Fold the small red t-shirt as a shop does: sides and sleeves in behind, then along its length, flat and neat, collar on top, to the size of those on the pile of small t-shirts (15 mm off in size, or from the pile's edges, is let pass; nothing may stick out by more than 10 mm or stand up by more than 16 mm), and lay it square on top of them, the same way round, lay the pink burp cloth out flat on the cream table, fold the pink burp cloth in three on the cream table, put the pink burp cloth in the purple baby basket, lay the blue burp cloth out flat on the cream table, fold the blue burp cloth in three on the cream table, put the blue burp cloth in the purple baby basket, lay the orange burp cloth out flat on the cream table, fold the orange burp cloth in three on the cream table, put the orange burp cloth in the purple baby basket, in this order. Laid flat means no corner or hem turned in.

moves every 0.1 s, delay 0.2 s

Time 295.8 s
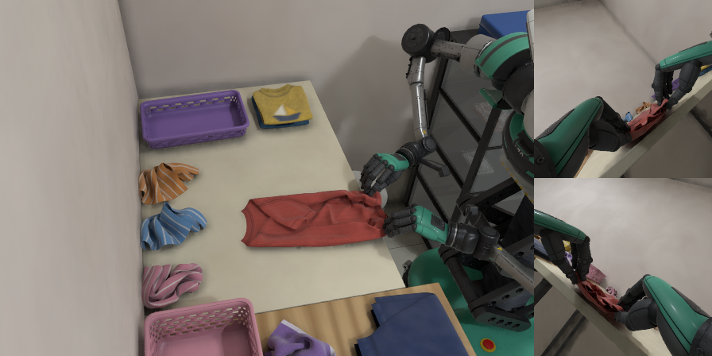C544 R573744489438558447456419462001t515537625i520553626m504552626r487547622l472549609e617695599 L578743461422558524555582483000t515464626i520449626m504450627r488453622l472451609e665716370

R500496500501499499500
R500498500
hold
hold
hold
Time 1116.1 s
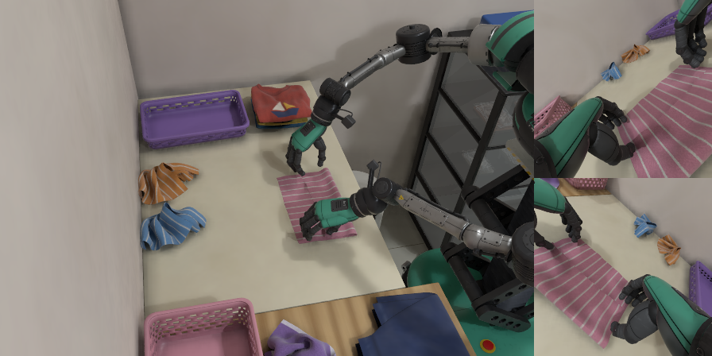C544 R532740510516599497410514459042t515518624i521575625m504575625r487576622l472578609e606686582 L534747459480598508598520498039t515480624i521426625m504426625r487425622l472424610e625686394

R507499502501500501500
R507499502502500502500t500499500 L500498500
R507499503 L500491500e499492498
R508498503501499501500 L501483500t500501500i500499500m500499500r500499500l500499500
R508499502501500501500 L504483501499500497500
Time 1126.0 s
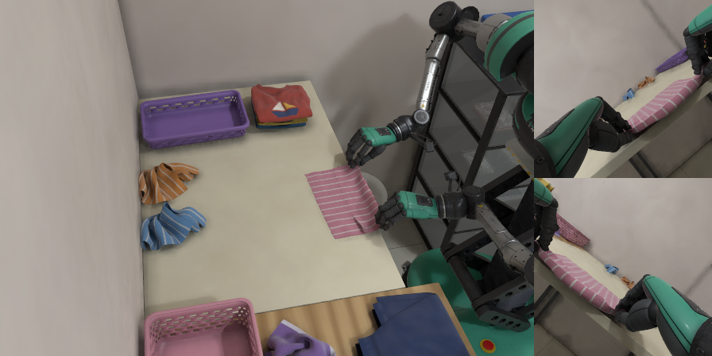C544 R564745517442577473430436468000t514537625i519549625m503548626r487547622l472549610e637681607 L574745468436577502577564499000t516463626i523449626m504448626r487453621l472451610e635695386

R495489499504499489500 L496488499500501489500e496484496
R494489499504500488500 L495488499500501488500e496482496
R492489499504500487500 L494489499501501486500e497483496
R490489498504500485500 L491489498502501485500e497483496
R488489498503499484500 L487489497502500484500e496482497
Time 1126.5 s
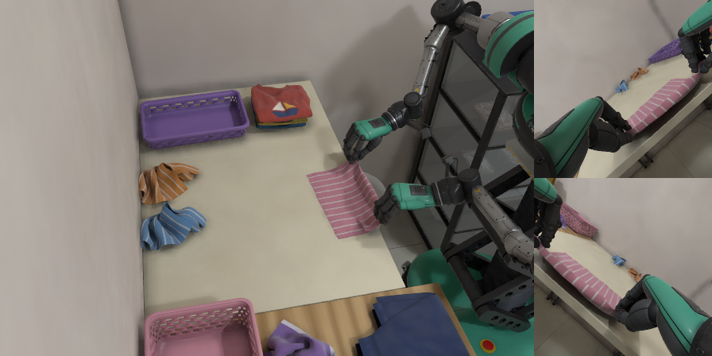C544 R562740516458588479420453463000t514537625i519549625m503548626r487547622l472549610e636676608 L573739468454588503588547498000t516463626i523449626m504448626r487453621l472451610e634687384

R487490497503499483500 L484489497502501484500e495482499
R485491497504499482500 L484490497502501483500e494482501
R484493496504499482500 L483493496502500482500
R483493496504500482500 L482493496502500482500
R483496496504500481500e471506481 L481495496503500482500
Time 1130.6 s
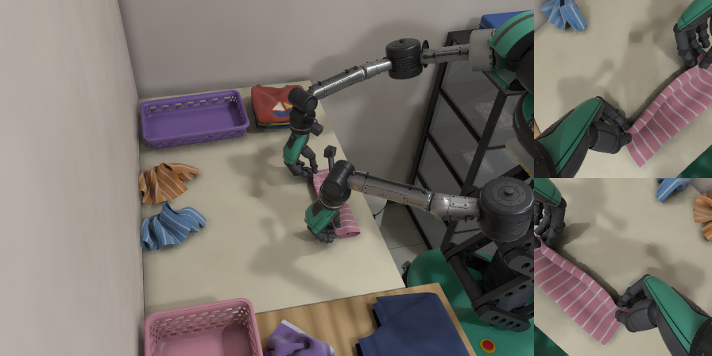C544 R532746510553585504421550464001t515539624i521555626m504555625r487555622l472556610e596687564 L543746461549585517587450498004t516463625i521444626m504444625r487445621l472442610e615679414

R498499499495500514500t500492500i500508500m500508500r500509500l500510500 L499499500500500515500t500509500i500491500m500492500r500491500l501494499
R498499499496500514500t500496500i500503500m500504500r500505500l501506500 L499500500499500513500t500503500i500497500m500497500r500497500l500496500
R498500499496500513500t500492500i500508500m500508500r500508500l501509500 L498500501499500512500t500507500i500494500m500493500r500493500l500492500
R498500499497500509500t500490500i500509500m500509500r500509500l500509500 L498500501499501509500t500510500i500490500m500490500r500490500l500489500
L499500500500500505500i500491500l500490500
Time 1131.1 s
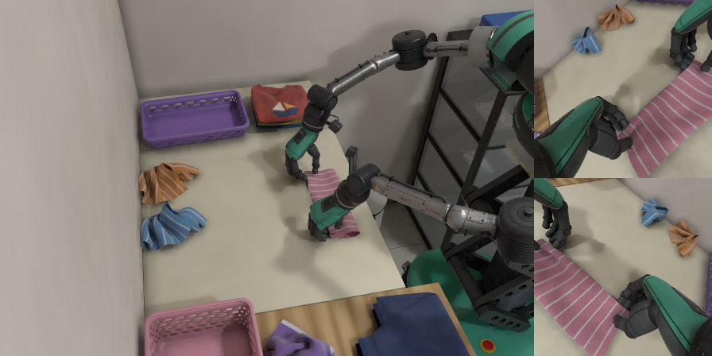C544 R530746509528596496412524460021t515529624i521565625m504565625r487566622l472567610e603688577 L541746462524596515597476498020t515470625i521435625m504435625r487435622l473435609e619678401

R500498500t500495500 L500497500
R501494500 L501493500500500500500e500494498
R502489501 L501489500e499491498
R502486501 L502487500
R502486500 L503487500
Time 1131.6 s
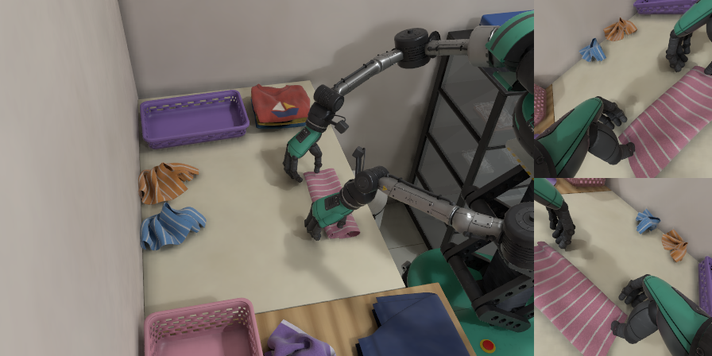C544 R530746508520598493410516459040t515519624i521574625m504574625r487575622l472576610e605688580 L540745462515598514599485498039t515480625i521426625m504425625r487425622l473423609e620678399

R502487499 L502487500
R501491500 L501491500
hold
hold
hold
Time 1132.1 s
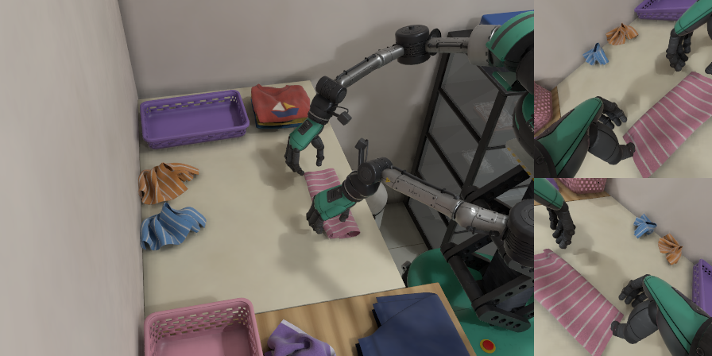C544 R531739509520598493410516459040t515519624i521574625m504574625r487575622l472576610e605686581 L541739462516598514599485498040t515480625i521426625m504425625r487425622l473423609e620675397

hold
hold
R506500499502499501500i500501500m500501500l500501500 L505500503498500500500t500501500i500499500l500499500
R512500498503499502500t500499500r500501500l500502500 L510501505496501501500t500502500m500499500r500499500
R514501498504499503500 L512501507495501501500i500499500l500499500
R514503498505499503500t500498500i500502500m500502500r500502500l500502500 L512503506494501501500t500502500i500498500m500498500r500498500l500498500
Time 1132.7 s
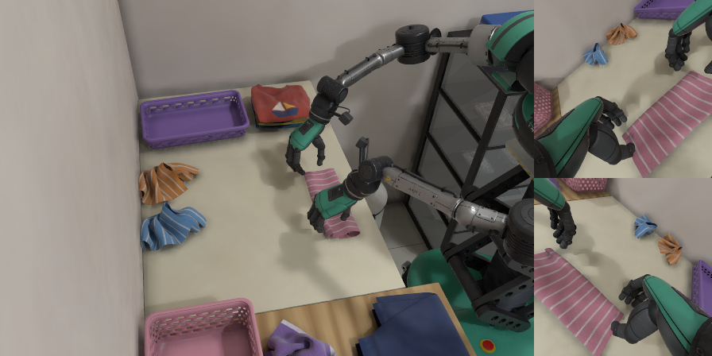C544 R532739508519598495410516458040t515519624i521575625m504575625r487575622l472577610e605686582 L542739463516598512599484498040t515481625i521425625m504425625r487425622l473423609e620674397

R512505498506499503500 L510505506494501501500
R509507498506499503500e501498501 L507507505494501501500
R506508498504499502500e500498500 L504509503495501500500
R503509499502500502500 L502511501497500500500
R501513500501500501500 L501514500
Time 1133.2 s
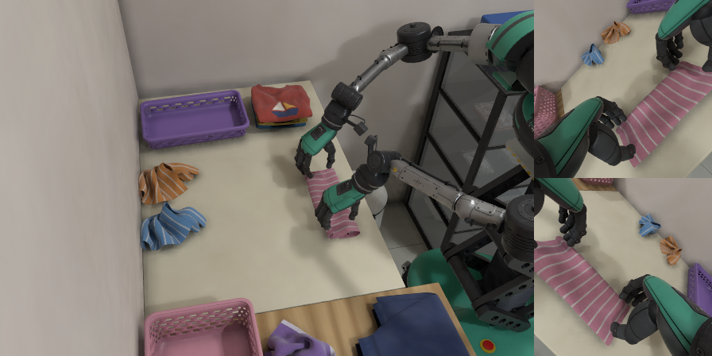C544 R538742508514599504410514458044t515517624i521577625m504577625r487577622l472579610e607686584 L547741465514599502599486497044t515483625i521423625m504423625r487423622l473421609e620674399

R500514500 L500514500
R501509500 L502509500
R503502500 L504503500
R505500501 L505500501
R505500501 L506500501
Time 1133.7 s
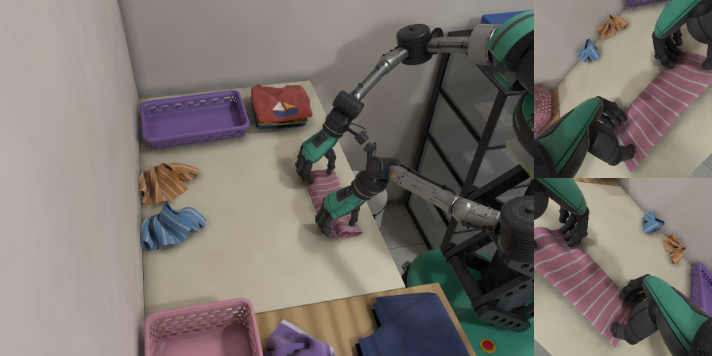C544 R538747508513599505410514458044t515517624i521577625m504577625r487577622l472579610e607687583 L548747466514599500599486498045t515483625i521423625m504423625r487423622l473421609e619676401

R505500501 L506499501
R505500501 L506499501
R505500501 L506499501e500496498
R505500501 L507500501
R504499501m500500501 L506500501
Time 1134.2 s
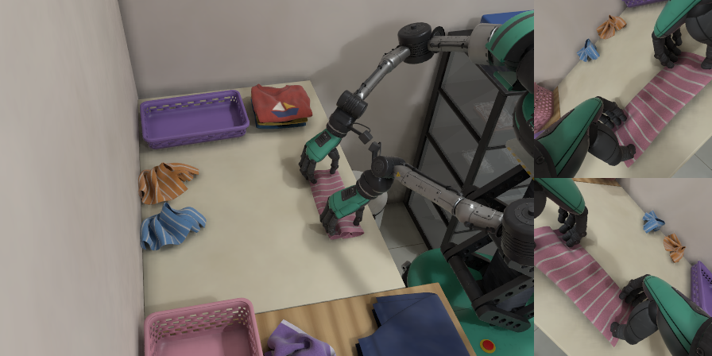C544 R541747508512599505410514458044t515517624i521577625m504577625r487577622l472579610e608687585 L551747466514599500599486498045t515483625i521423625m504423625r487423622l473421609e620676399

R503499501 L505500501
hold
R501500500
hold
hold
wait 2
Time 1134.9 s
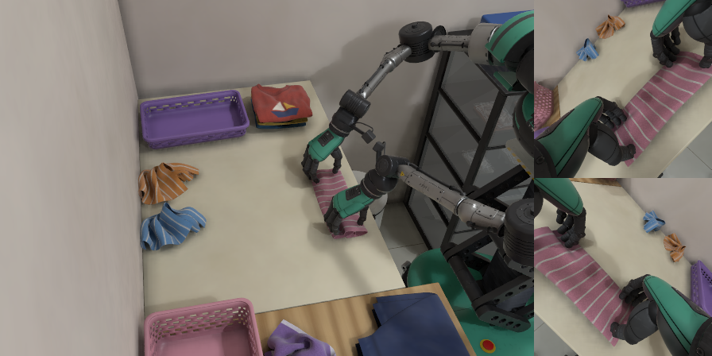C544 R543747509513599505410514458045t515517624i521577625m504577626r487577622l472579610e609687586 L553747466514599500599486498045t515483625i521423625m504423625r487423622l473421609e620675398

R500501499
hold
Rm500500499
hold
Rm501501500
hold
R501499500 L500498500
R501495500 L500491500
R500491500m500501500 L500483500
R499487500m499500500 L500479500
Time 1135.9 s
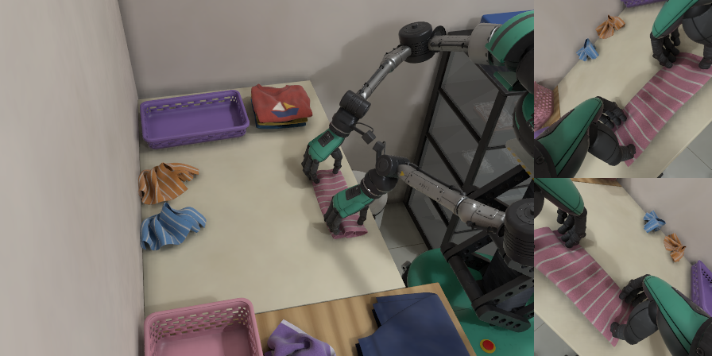C544 R543747509513599505410514458045t515517624i521577625m505577625r487577622l472579610e609687586 L553747466514599500599486498045t515483625i521423625m504423625r487423622l473421609e620675398

R500487500 L501480500500501501500i500501500m500501500l500501500
R500487500 L501480499500502502500
R500487500 L500479497500502503500t500499500r500501500
R501487499501500499500 L499478493500502503500e504488491
R502488497501501499500 L499479490500502503500l500501500e506488488
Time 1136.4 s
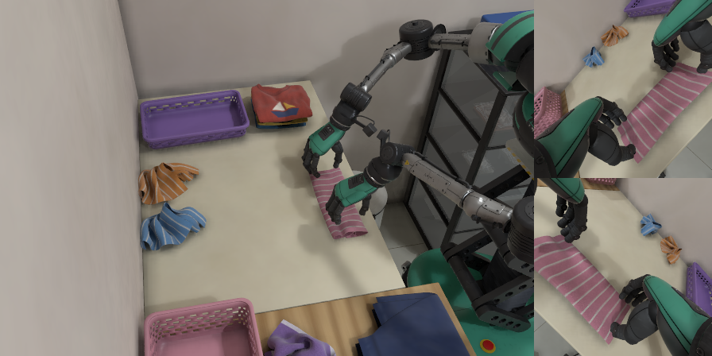C544 R543741509513599505410514459045t515517624i521577625m504577625r487577622l472579610e609685586 L553736466511599500599489496044t515483625i521424625m504424625r487423622l473422609e621672396

R503488495501501499500 L498478486501502504500i500501500m500501500r500501500e508489486
R503487493500501499500 L498478483501502504500i501500500r500501500l500501500
R504487491500501498500 L497477480500502504500t501495500i500502500m500501500
R505489490501501498500 L496479477500502504500t500498500m500501500r500502500l500501500
R506489488501501499500 L495481474501503504500t500496500i500502500m500501500
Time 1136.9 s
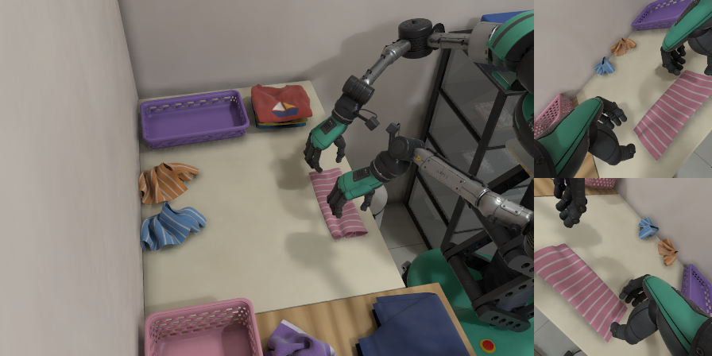C544 R544734506514599506410516460045t515517624i521577625m504577625r487577622l472579610e607683585 L552725459504600500600496493042t515482625i521425625m504425625r487424622l472423609e625666389

R506490487501501499500 L495483471501502504500t500500499i500501500l500502500
R507491486500501498500 L496485471500502504500t500501500m500501500l500501500
R507492486500501498500 L495487471500502504500t500500499l500501500
R507494487 L495489472500502503500t500500501i500501500m500501500e516495485
R507495487501501499500 L495490472500502503500t500501500i499500500r500501500l500501500e515495487
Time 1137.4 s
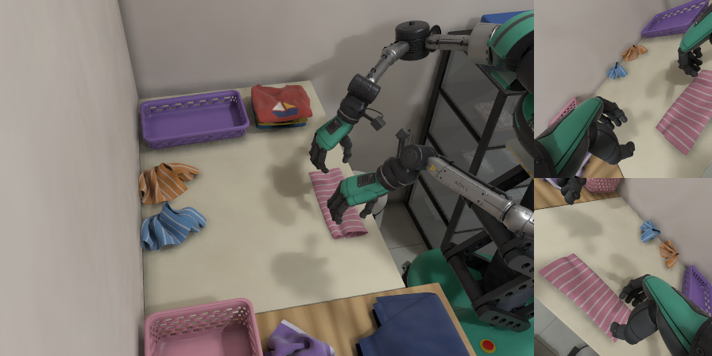C544 R547729500517598507409519462045t515517624i521577625m504577625r487577622l472579610e604683581 L549716445497600500599503488038t515479624i521427625m504426625r487426622l472424609e633663380

R507495487 L495492473500501503500t500496500i500502500m500501500
R506496488500501499500 L495494475501501503500t500499500i500501500
R504498492 L497497484
hold
L500499500t500501500
